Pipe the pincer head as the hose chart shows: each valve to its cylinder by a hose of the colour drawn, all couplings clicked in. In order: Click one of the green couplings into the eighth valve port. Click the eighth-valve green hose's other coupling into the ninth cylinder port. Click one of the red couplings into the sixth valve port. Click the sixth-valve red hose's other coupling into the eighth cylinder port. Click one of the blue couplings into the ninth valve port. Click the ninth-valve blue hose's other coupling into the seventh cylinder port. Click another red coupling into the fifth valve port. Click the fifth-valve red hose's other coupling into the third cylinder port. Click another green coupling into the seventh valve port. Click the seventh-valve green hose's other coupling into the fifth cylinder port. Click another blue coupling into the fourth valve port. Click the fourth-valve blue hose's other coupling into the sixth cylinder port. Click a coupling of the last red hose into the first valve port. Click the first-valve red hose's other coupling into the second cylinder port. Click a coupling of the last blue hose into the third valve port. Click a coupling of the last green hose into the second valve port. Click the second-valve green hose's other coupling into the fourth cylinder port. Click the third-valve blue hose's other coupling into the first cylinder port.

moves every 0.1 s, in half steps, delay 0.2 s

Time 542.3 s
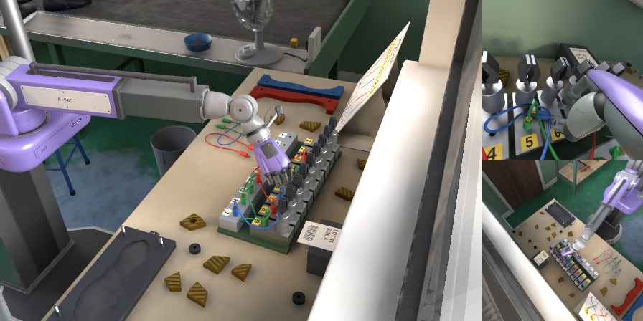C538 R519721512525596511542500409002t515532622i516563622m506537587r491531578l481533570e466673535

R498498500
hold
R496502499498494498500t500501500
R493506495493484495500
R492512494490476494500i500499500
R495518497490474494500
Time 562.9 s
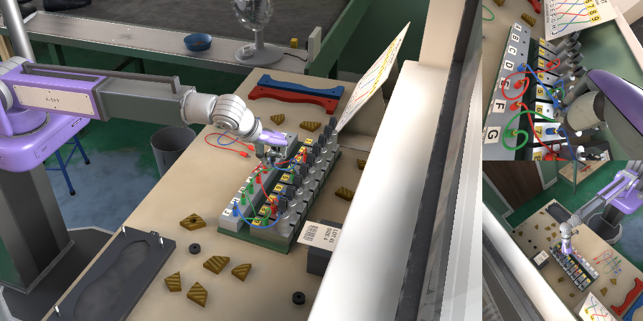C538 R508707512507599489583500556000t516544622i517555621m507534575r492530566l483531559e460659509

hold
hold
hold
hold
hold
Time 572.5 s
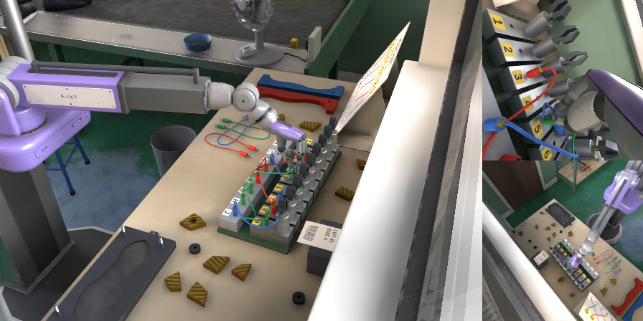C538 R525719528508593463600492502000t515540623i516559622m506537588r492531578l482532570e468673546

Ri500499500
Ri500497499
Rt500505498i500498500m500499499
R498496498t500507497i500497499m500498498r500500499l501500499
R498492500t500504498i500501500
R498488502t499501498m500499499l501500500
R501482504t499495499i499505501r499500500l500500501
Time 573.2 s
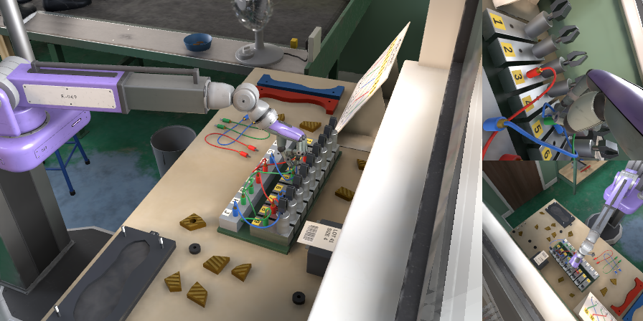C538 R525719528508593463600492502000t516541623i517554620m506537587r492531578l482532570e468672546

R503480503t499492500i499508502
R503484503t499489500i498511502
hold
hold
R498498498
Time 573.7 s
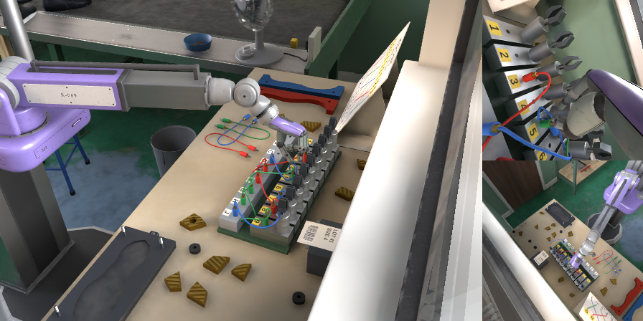C538 R526715529508593463600492502003t515532622i515564622m506537587r491531578l481532570e469670547

hold
R498504500499498506500t500499500
R501512506499492523500
R503522505498488529500
R502526498499490523500
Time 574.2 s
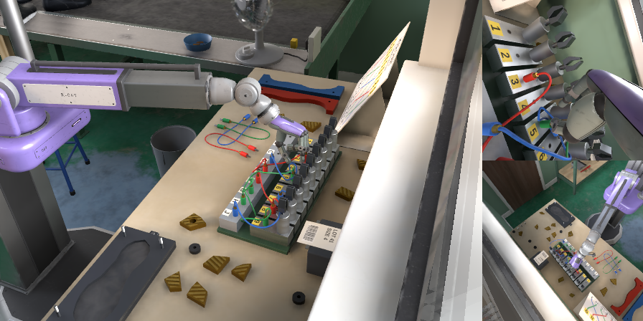C538 R526717530501593463600501505008t515529622i515567623m506536587r491531578l481532570e471669547

R498526490499496513500
R495520489
R496514493t500501500i500499500
R497506495
R497504497t501503500i501496499
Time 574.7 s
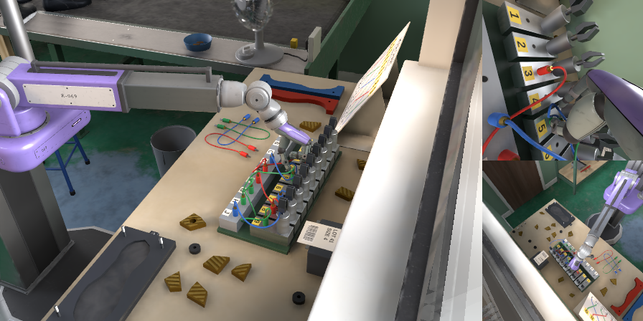C538 R526723529495592462599509508008t515528622i515566623m506536586r491531578l481532570e476672545

Rt501504500i501495499
Ri500498500
Rt500504500i500502500
Rt500504500
Ri500499500
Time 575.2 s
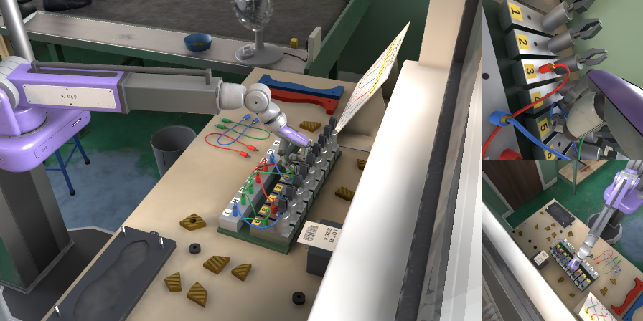C538 R526724528495592462599509508002t515533622i516563622m506536586r491531578l481532570e476673545

Rt500504500i501496499
Ri500495499
Rt499503500
Rt499503500i499503500
Rt500503500
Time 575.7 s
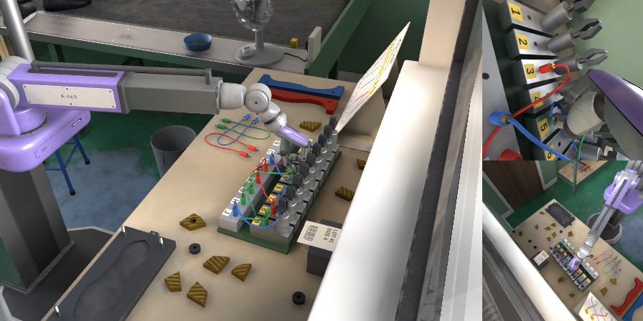C538 R526724528495592462599509508000t515538622i516560622m506536586r491531578l481532570e476673545

Rt500504500i499504501
Rt500504500i499504501
Rt500505500i500502501
Ri500498500
Ri501496499
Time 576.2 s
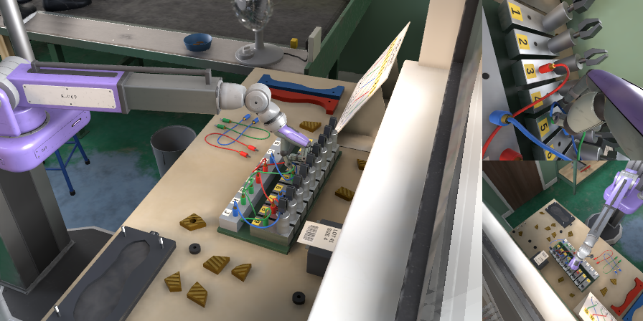C538 R525724528495592462599509508000t515540623i515566623m506536586r491531578l481532570e476673545

Rt500507499i501495499
Ri500498500
Rt499507499i499503501
Rt499508498
Ri500499500
Ri501496499
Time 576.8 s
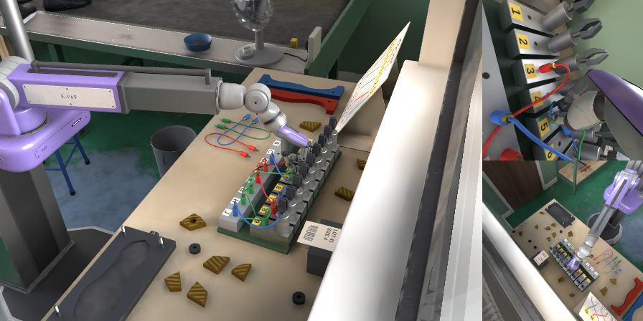C538 R525724528495592462599509508000t516541624i516564622m506537587r491531578l481532570e476673545

Rt499507498i501495499
hold
Ri499504501
hold
Ri499503501
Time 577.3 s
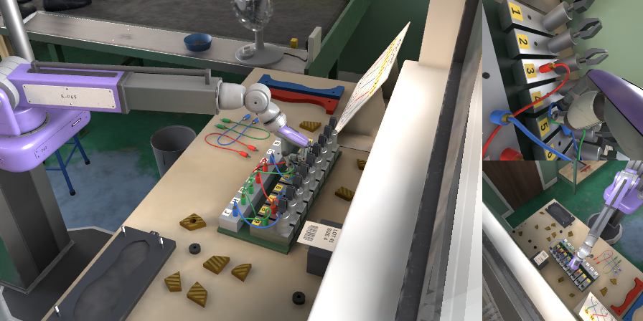C538 R525724528495592462599509508000t517542624i516560622m506537587r491531578l481532570e476673545

Rt498503498i500498500
Ri501496499
R502496500i501495499
R502496502t498502498
R503494503i499504501
Rt498502499
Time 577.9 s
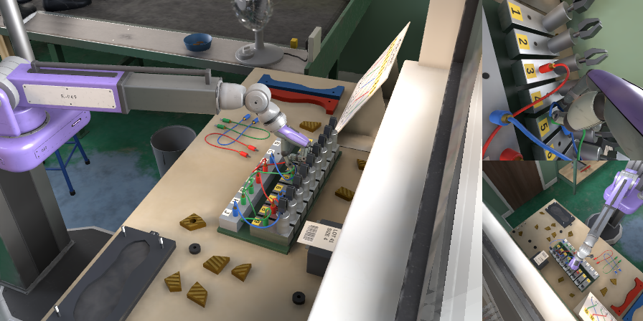C538 R526724528495592462599509508000t517541623i516559621m506536586r491531578l481532570e476673545

R500494502t498501499i499502500
R500490502i501496499
R502486502i501497499
Rt499501500i500503501
R500494500t499500500i499505501
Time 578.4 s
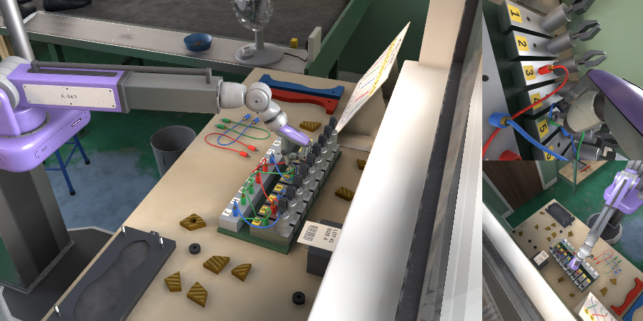C538 R526722529495592462599509508000t516540622i516559621m506536586r491531578l481532570e476672546

hold
Ri500499500m500500501
Ri500496499
Ri501495499
hold
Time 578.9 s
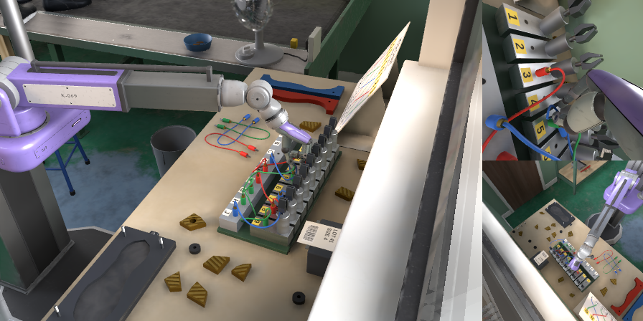C538 R526722529495592462599509508000t516540623i516562622m506536586r491531578l481532570e477671546

Ri500503501
Ri499504501
hold
Ri500498500
Rt499494500i500499500
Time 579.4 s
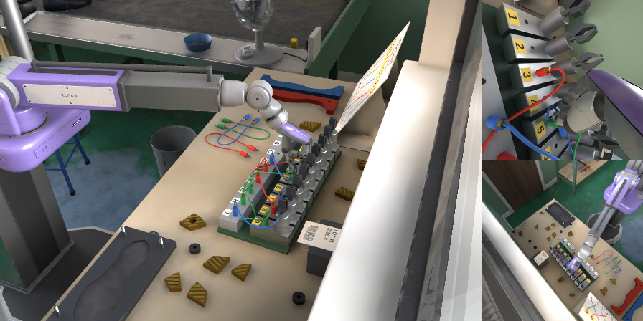C538 R526722529495592462599509508000t516540623i516563622m506536586r491531578l481532570e477671546

Rt499490499i500502500
Ri499504500
Rm500500501
Ri500502500
hold
R498500498
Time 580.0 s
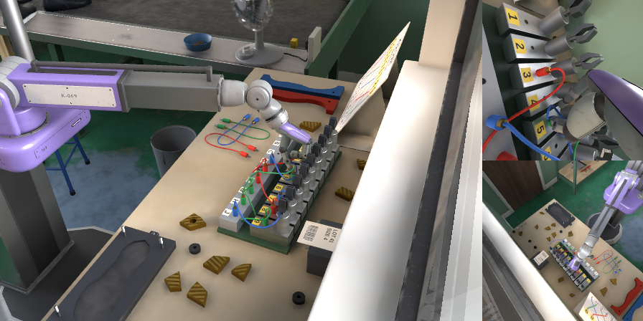C538 R526722529495592462599509508006t515530621i515565623m506536587r491531578l481532570e477671546

R495506495
R494510493m500501500
R495510495
hold
R500502498
Ri500499500
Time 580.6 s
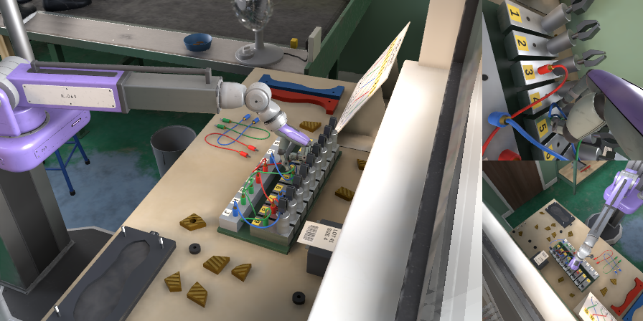C538 R526724528495592462599509508006t515530622i516566623m506536586r491531578l481532570e476673545

Rt500503500i500496499
Rt500504500i500495499m500501501
Ri500497500
Rt500503500i500502500
Rt500503500i500502500
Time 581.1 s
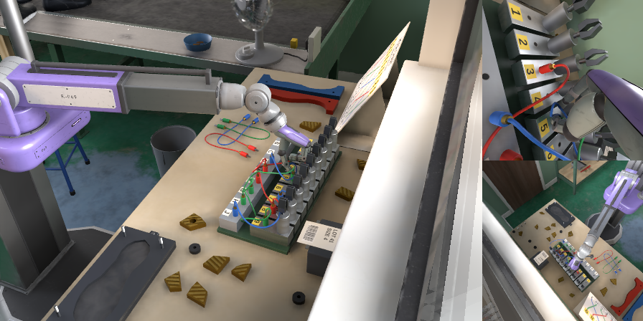C538 R526724528495592462599509508000t515533622i516561622m506536586r491531578l481532570e476673545

Rt500503501i500499500
Rt500503501
Rt500504500i500501500
Rt500505500i500499500
Rt500505500i501497500
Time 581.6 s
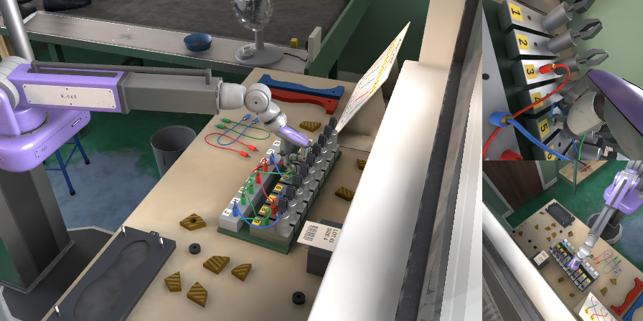C538 R526724528495592462599509508000t515537622i516562622m507536586r491531578l481532570e476673545

Rt500505500i500501500
Rt500506499i500499500
Rt499507499i500497499
Rt499507499
Rt499507499
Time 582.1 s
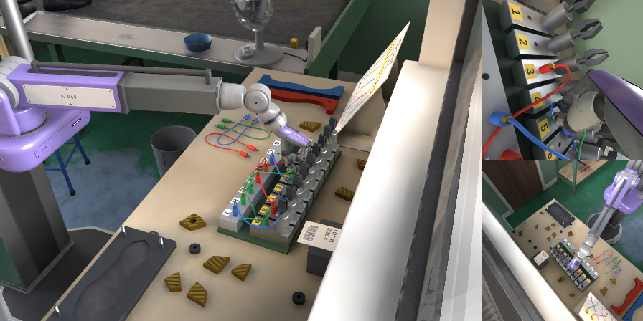C538 R526724528495592462599509508000t516540623i516560622m506536587r491531578l481532570e476673545

Rt499508498i499505501
Ri499507501
hold
Ri500502500
Ri500502501
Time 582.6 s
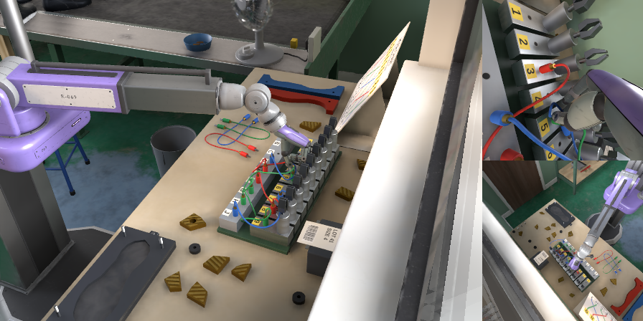C538 R525724528495592462599509508000t516541624i516564622m506537587r491531578l481532570e476673545

hold
hold
Ri500497500
Rt499503498i500495499
hold
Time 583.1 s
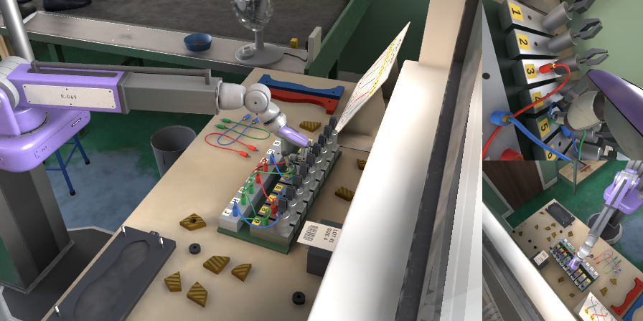C538 R525724528495592462599509508000t516541624i516564623m506537587r491531578l481532570e476673545

Ri501496499
Rt499502499i500502501
hold
Rt499502499m500500501
Rt499502499i500499500
Ri500496499
Rt499502499i500495499
hold
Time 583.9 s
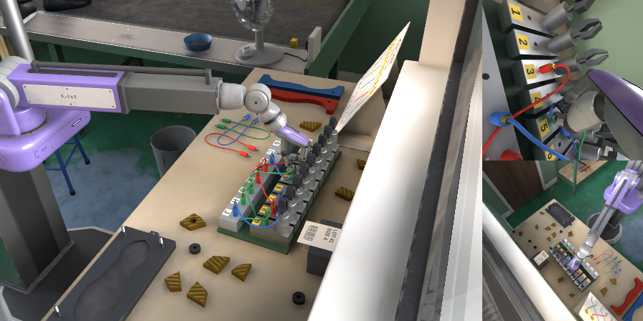C538 R526724528495592462599509508000t516539623i516562622m506536586r491531578l481532570e476673545

Rt499502499i499503501
Rt499501499i500501500
Ri500497499
Ri500497499
Rt499501500i499504501
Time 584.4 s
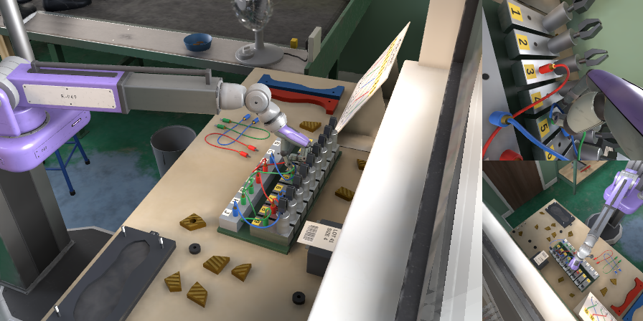C538 R526724528495592462599509508000t516539622i516558621m506536586r491531578l481532570e476673545

Rt499500500i499506502
hold
Ri500499500
Ri501496499
Ri501495499
hold
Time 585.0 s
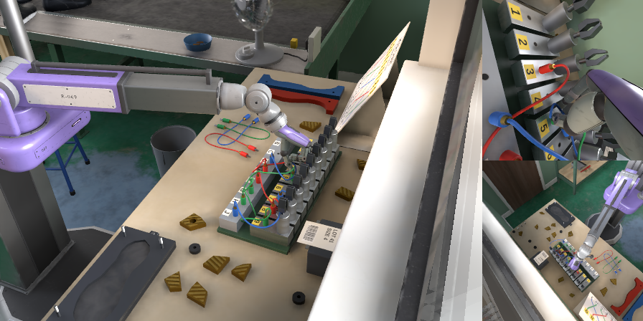C538 R526724528495592462599509508000t515538623i516561622m506536586r491531578l481532570e476673545

Ri499504501
hold
Ri499503501
Ri501497499
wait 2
Ri499505501
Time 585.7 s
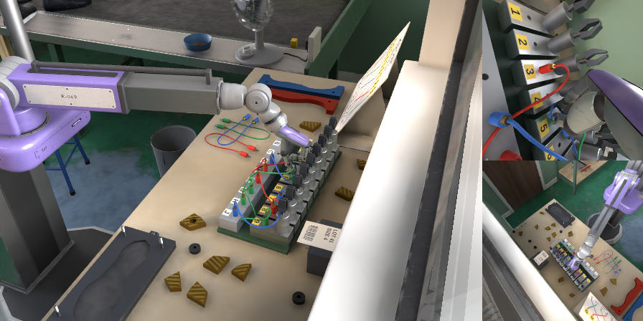C538 R526724528495592462599509508000t515538623i516560622m506536586r491531578l481532570e476673545

Ri499506501
Ri499505501
Ri500501500
Ri500501500
hold
hold
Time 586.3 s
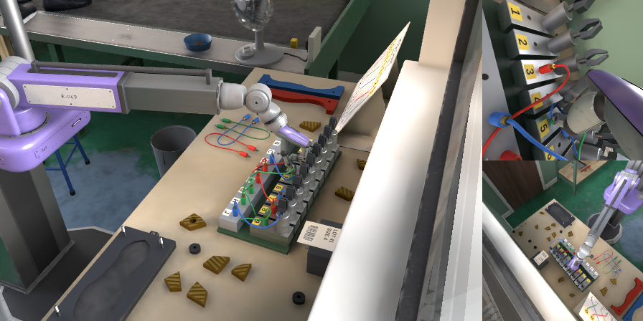C538 R526724528495592462599509508000t515538623i516565622m506536586r491531578l481532570e476673545

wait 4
R497488503t500499498i500502500m500500499r500500499l501500500
R497478507t500500498i500501500m500499497r501499496l501500497
R497468513t500503497i500497499m500499496
R495464513t502515493i502484496m500498496r500499496l502499496
R496474509t504528484i505469488m500498496r500499496l502499496
Rt499491503i499509502m500501504r500501503l500501504
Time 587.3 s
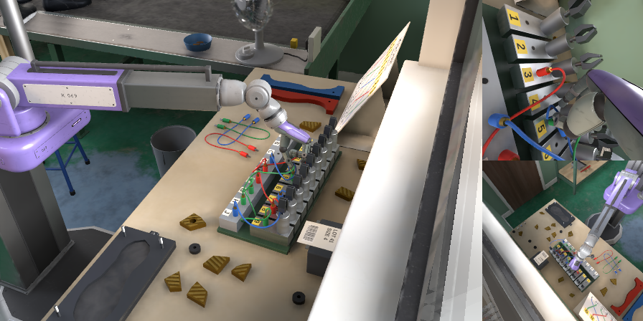C538 R526720530495592462599509508000t516540620i516564622m506535583r492531575l482532567e476669547

R498496500i498511503
Rt498489504i498509502
Rt499497502i499500500
Ri500497500
Ri500498500
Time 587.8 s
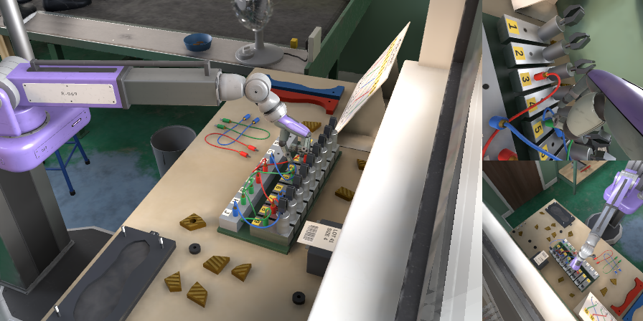C538 R526718531495592462599509508001t515535622i515565623m506536586r492532578l482532570e476668547

Rt500501500i500497500
Rt500503499
Rt502513495i502488497m500499498r500499497l501500498
Rt501500500i500498500m500501500r499500500l501500500
Rt501505498i501494498m500500499r500499499
Rt499495502i499504501m500500501r500500501l500500502
